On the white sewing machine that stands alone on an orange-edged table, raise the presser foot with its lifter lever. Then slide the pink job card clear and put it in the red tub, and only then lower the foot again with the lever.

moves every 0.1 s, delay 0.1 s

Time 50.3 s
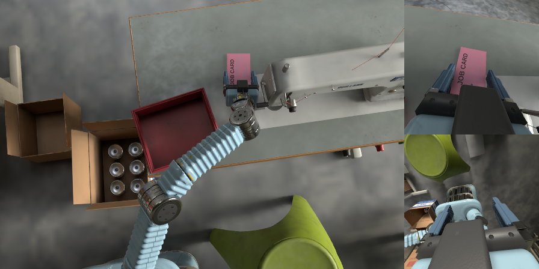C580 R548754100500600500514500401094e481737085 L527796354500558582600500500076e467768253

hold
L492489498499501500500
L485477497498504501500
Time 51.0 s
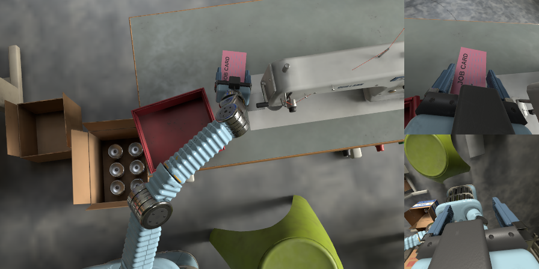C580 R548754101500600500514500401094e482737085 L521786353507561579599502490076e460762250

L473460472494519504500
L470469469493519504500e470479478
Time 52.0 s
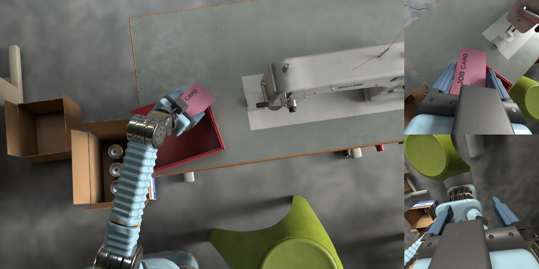C580 R548754100500600500514500401094e482737085 L486763318541579545570504429076e446739217

L475514476494512502500
L483514484495509502500
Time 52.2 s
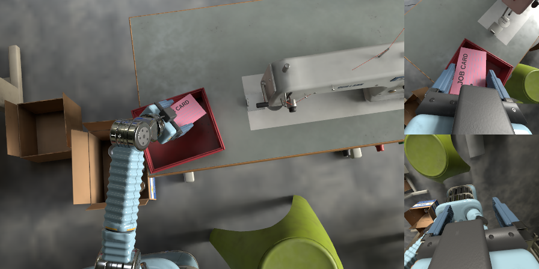C580 R548754100500600500514500401094e482737085 L480765312544582537562503421076e446738213

L491509492
L496504496
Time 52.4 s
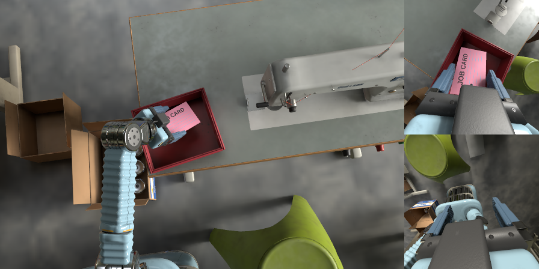C580 R548754100500600500514500401094e482737085 L476768309545583531556501417076e446737212

hold
hold
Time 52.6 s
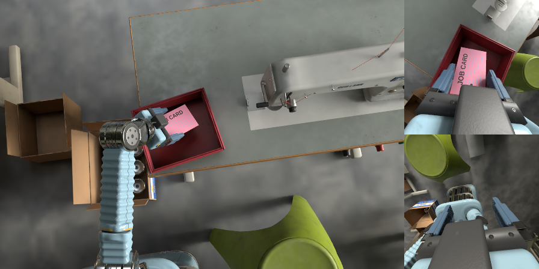C580 R548754101500600500514500401094e482737085 L475770308545584530555500416076e446737212

L498508499
L498519499
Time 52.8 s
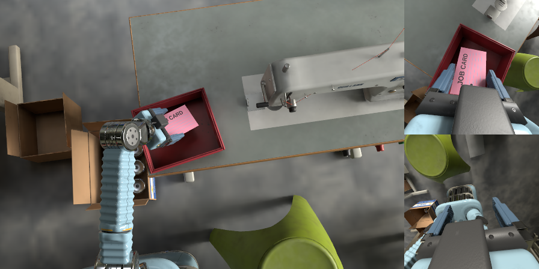C580 R548754100500600500514500401094e482737085 L475770308545584530555500417076e446737212

L499529499
L500533500
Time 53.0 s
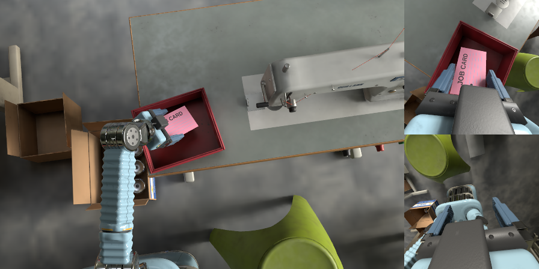C580 R548754100500600500514500401094e482737085 L475774308545584530555500417076e446737212

L499531500
L499524499
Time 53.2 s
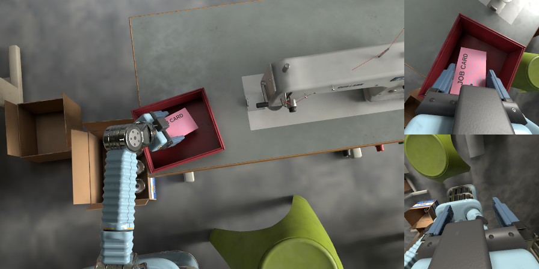C580 R548754100500600500514500401094e482737085 L475781308545584530555500417076e446737211

L499520498
L499518499
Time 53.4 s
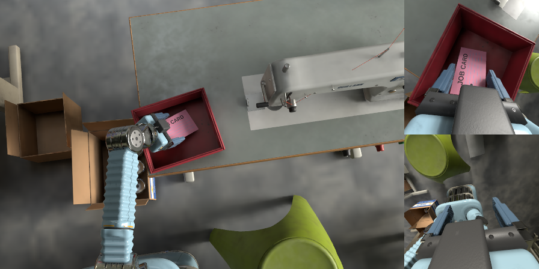C580 R548754100500600500514500401094e482737085 L475786308545584530555500417076e446737211

L499516499
L499513499500500500512
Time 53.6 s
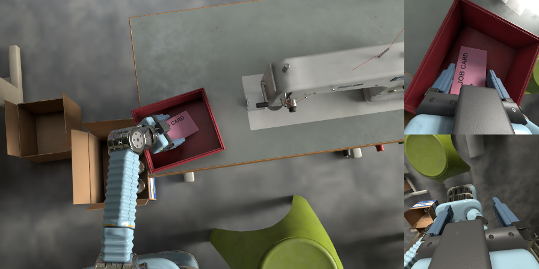C580 R548754100500600500514500401094e482737085 L475791308545584530555500417076e446737211

L500507499
hold
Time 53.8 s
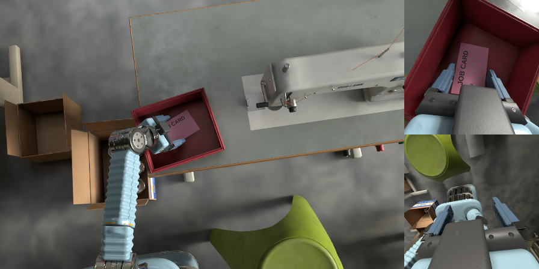C580 R548754100500600500514500401094e482737085 L475794308545584530555500417084e446737211

hold
hold
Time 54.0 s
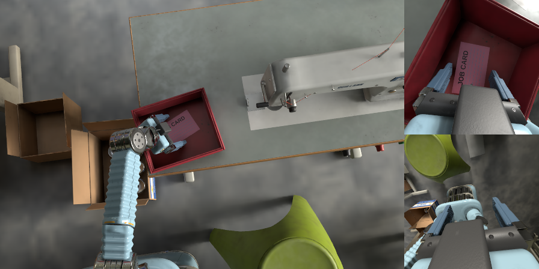C580 R548754100500600500514500401094e482737085 L475795308545584530555500417088e445737211

L499498499
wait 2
L500487499501501500500
L502475499502502500500
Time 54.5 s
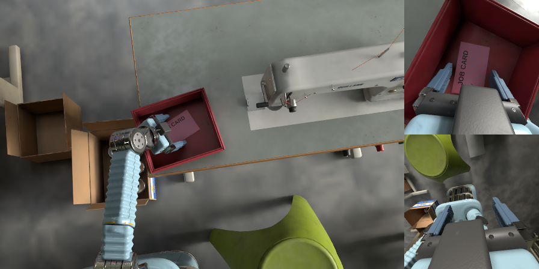C580 R548754100500600500514500401094e482737085 L475795308545584530555500417088e445737211

L511467499507504501500e507498492
L522466500511506502494
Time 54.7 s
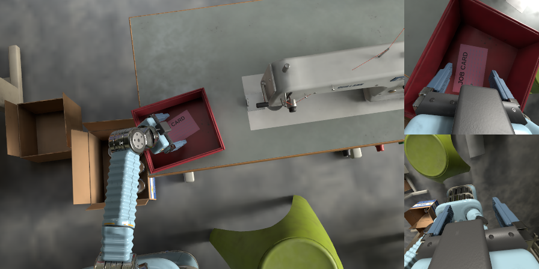C580 R548754101500600500514500401094e482737085 L475792308545584530554501416088e446737210

L534463501515509503500
L541462501516510503490
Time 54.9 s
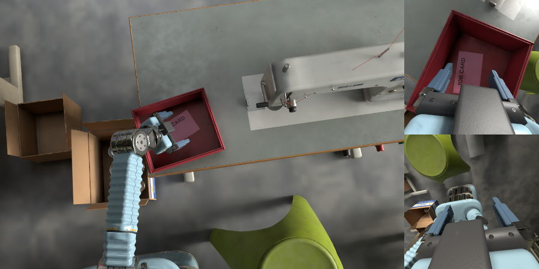C580 R548754100500600500514500401094e482737085 L480784308545582534551508414082e447736208

L544462501517511503500
L546463501517511503489e505500496
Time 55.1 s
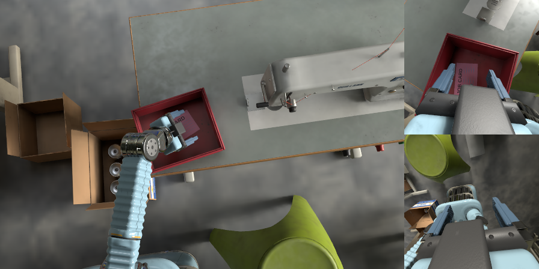C580 R548754100500600500514500401094e482737085 L486778308546580539546516412076e448736206

L547466502517511502500e505501500
L548468504517511502485e504501506
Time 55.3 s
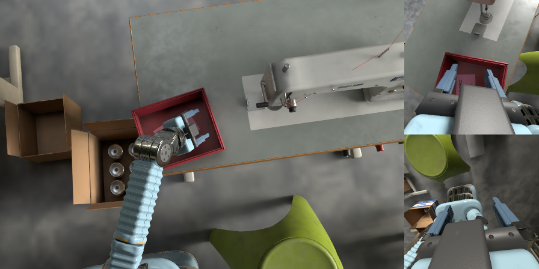C580 R548754100500600500514500401094e482737085 L498769309548575545536530412060e449736206

L549471506517511502500e501503513
L550474508517512502485e499505522
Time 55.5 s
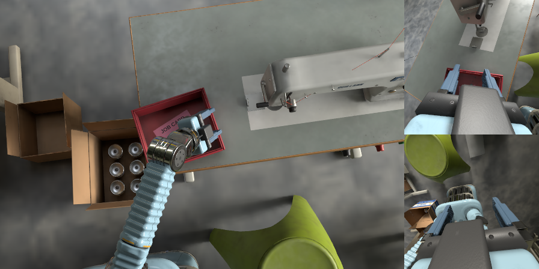C580 R548754100500600500514500401094e482737085 L508763309550570550529541414047e450736207

L548482511515511502500
L542489515513510502500
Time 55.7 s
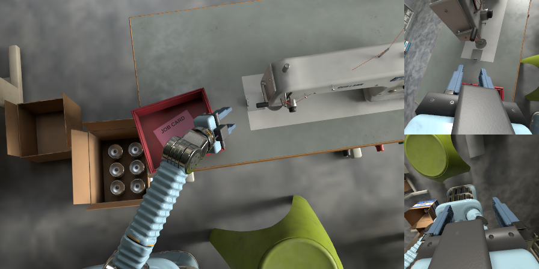C580 R548754100500600500514500401094e481737085 L518758311553565554521552417032e450737211

L533497516510508501500
L524504517507505499494
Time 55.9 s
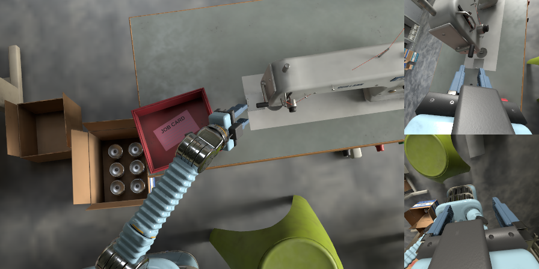C580 R548754100500600500514500401094e481737085 L527756314556562556514559421032e448740219

L517510514504502499500
L513511512
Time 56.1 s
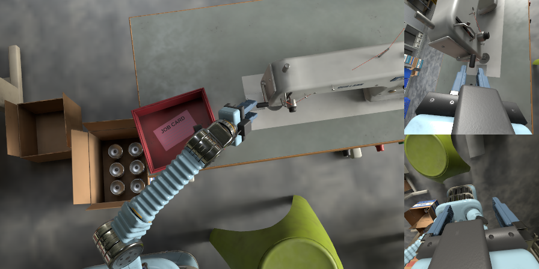C580 R548754101500600500514500401094e481737085 L533757317558559556510563423026e444744230

L508506507
L503502503
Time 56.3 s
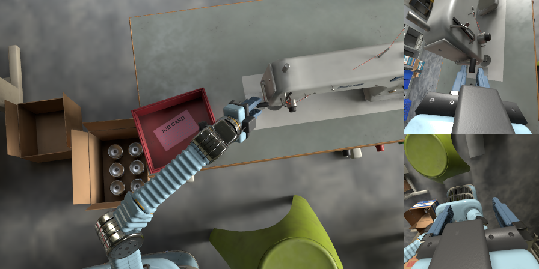C580 R548754100500600500514500401094e481737085 L536759320558558557510564424026e445747234

hold
L499498499500500500486
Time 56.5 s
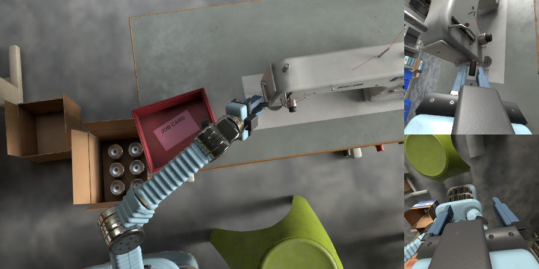C580 R548754101500600500514500401094e481737085 L537760321558558557510564424026e445748236

hold
hold
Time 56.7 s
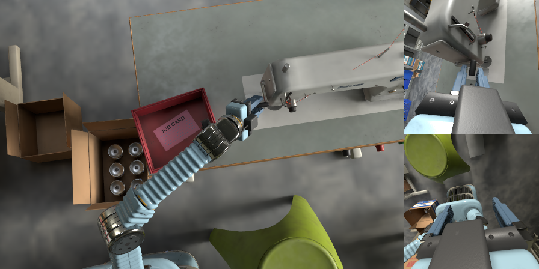C580 R548754100500600500514500401094e481737085 L537760321558558557510564424018e445748236

hold
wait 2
L499505499
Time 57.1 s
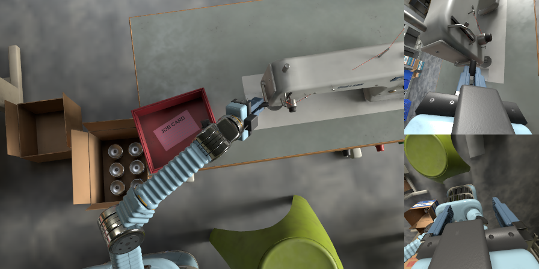C580 R548754100500600500514500401094e481737085 L537760321558558557510564424014e445748236

L499513499
L498522501
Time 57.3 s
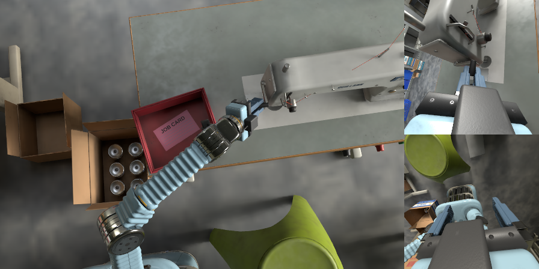C580 R548754100500600500514500401094e482737085 L537762321559558557510564424013e445748236

L498526505
L497527510
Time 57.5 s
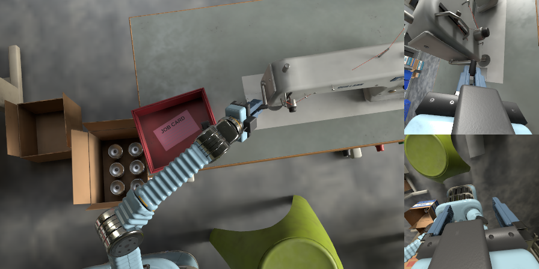C580 R548754100500600500514500401094e482737085 L537767321559557557510564424014e444747235

L496525514
L496520516
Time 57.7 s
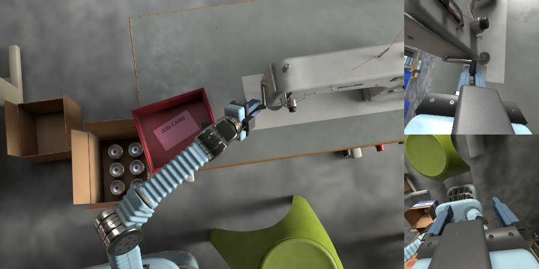C580 R548754100500600500514500401094e482737085 L536773323559558557510564424014e444748235

L496515516
L496509513
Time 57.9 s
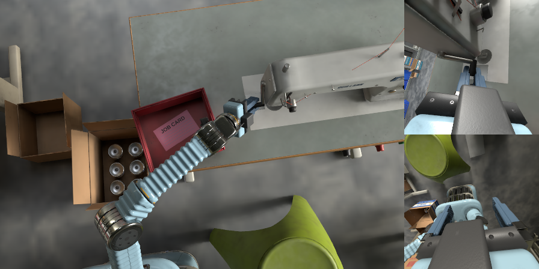C580 R548754100500600500514500401094e481737085 L536776326559558557510564424014e443750238

L497503508500500500516
hold
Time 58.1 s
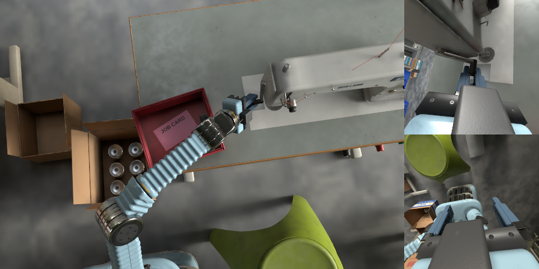C580 R548754101500600500514500401094e481737085 L536779329559558557510564424015e443752241

L499499501
hold
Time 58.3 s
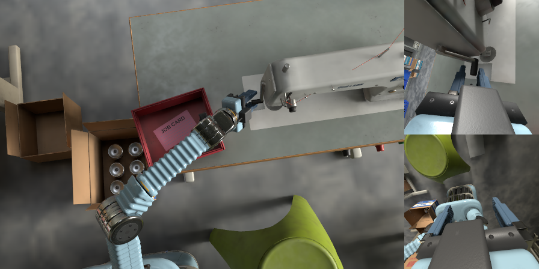C580 R548754101500600500514500401094e481737085 L535780330559558557510564424030e443752241

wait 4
L500497498
hold
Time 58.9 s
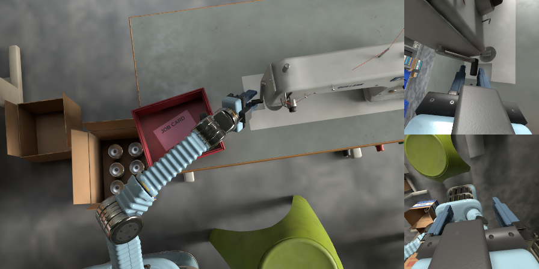C580 R548754100500600500514500401094e481737085 L535780330558558557510564424030e443752242

hold
hold
L493491492
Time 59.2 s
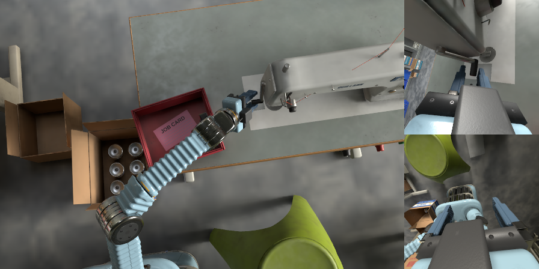C580 R548754100500600500514500401094e481737085 L535779330558558557510564424030e443752241

L487484484
L482477479
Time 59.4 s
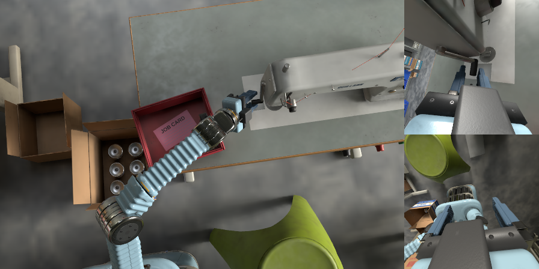C580 R548754101500600500514500401094e481737085 L535779329559558557510564424030e443751240

L482477478500500500523e506476460
L484478479499500501500e521475452
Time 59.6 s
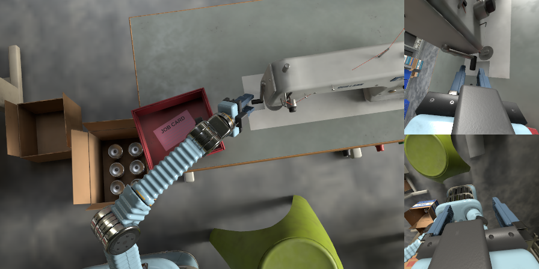C580 R548754100500600500514500401094e481737085 L531775325559557557511564424030e441747234

L486478480e528480453
L487477480
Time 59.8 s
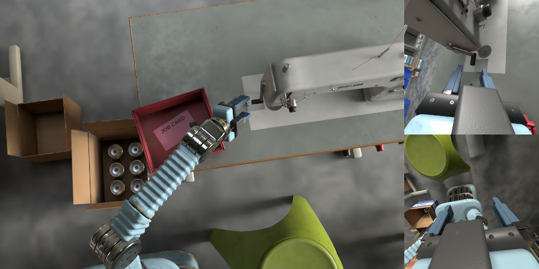C580 R548754100500600500514500401094e482737085 L528770321558558557511564424050e445742224

L484471477501500499540
L479467473501500500540
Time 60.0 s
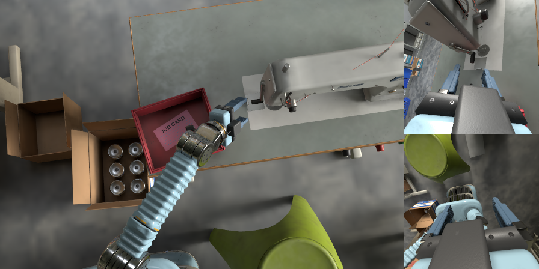C580 R548754100500600500514500401094e482737085 L526766317558558557510564424053e450739216

L480467472500500500528
L483474478
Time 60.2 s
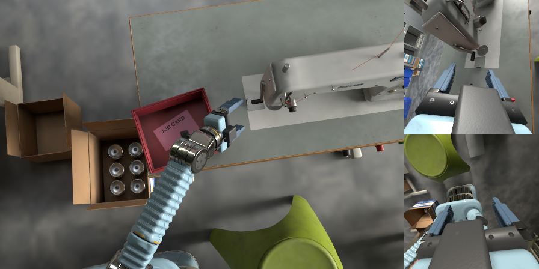C580 R548754100500600500514500401094e482737085 L522760312558558557511565424080e452737207

L489484486
L494492494
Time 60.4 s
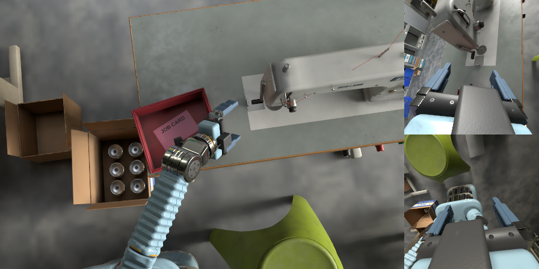C580 R548754100500600500514500401094e482737085 L518754307558558557511564424094e452735202

L498497498
hold
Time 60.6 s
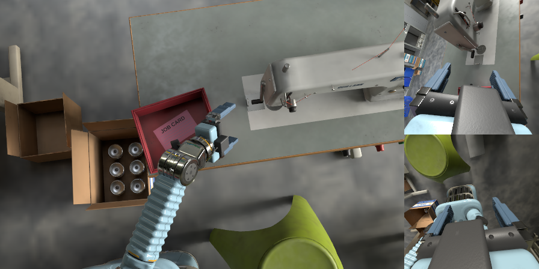C580 R548754100500600500514500401094e482737085 L517753306558558557511564424094e452735200

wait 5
L499499500
hold
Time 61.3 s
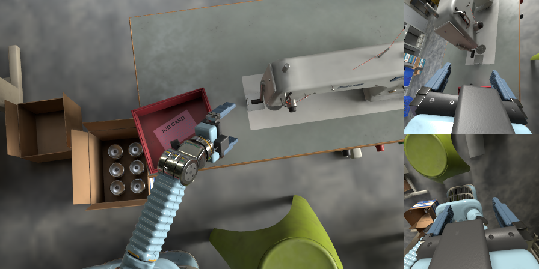C580 R548754100500600500514500401094e482737085 L517753306558558557510564424094e452735200

hold
hold
